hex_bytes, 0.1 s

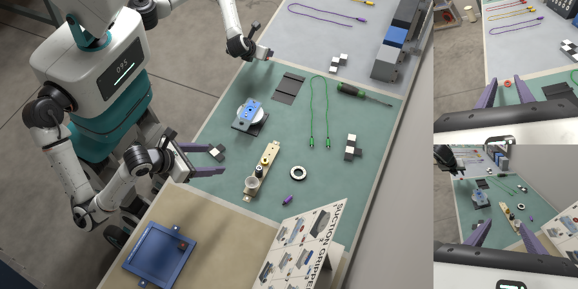R -82 1065 698, 66 63 40, 52 0 -85, 80. L 106 1194 1270, 39 68 62, 84 0 -54, 48. Base. Camera 1243, -5 82 57, 100 6 0

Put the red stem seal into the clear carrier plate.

8008008008008008006047DC80B8488047DB7FEB44800800800
